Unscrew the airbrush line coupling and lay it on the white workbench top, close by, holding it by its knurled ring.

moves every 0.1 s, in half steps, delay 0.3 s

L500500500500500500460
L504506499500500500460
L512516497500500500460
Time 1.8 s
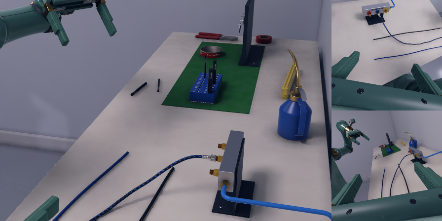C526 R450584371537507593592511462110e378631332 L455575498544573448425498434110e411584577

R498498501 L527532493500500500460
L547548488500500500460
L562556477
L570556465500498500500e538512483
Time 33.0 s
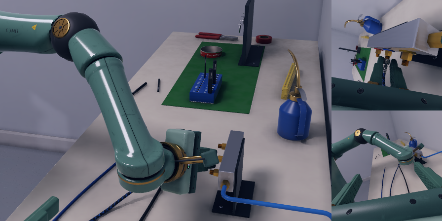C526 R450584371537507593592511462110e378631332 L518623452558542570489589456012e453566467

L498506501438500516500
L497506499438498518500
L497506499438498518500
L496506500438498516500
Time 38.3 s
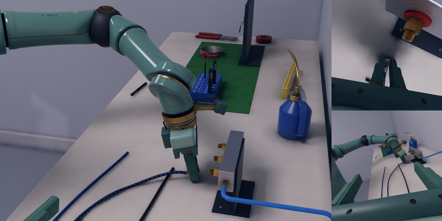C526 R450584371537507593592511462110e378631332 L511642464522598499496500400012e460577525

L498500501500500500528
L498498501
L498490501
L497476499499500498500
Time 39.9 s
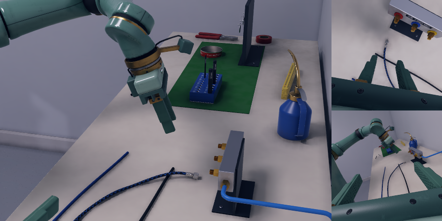C526 R450584371537507593592511462110e378631332 L497610465534594499496500400040e455560534

hold
hold
hold
hold
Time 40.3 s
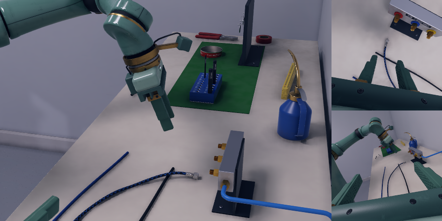C526 R450584371537507593592511462110e378631332 L497610465534594499496500400040e455559534

hold
hold
hold
hold
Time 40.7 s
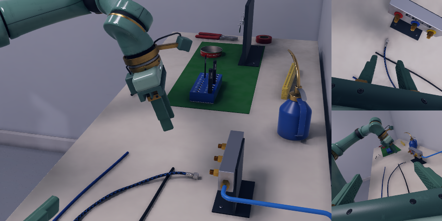C526 R450584371537507593592511462110e378631332 L497610465534594499496500400040e455559534

L498498501
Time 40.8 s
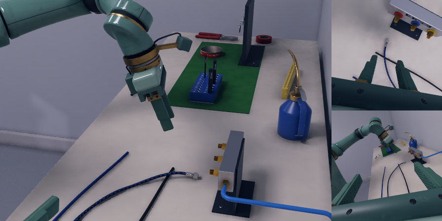C526 R450584371537507593592511462110e378631332 L497610465534594499496500400040e455559534

done
